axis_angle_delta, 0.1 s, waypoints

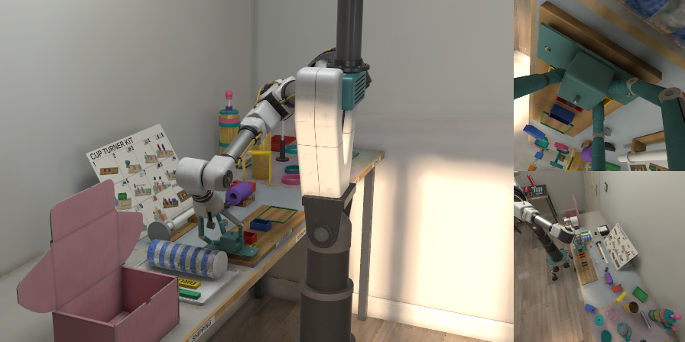R 376 -329 59, -7 -57 -82, 100 -10 -1, 41, tips 0 -51 200, 14 7 199, -14 6 199. Base. Camera -334 1516 869, 30 -91 -30, -95 -32 0

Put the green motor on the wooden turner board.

position: -0.1 0.0 -1.0; rotation: 0.85 0.53 0.02 1.0; gripper: 2.7; thumb: 0.0 2.0 -0.2; index: -0.7 -1.3 -0.5; middle: 0.7 -1.4 -0.5
base: 0.0 0.0 0.0
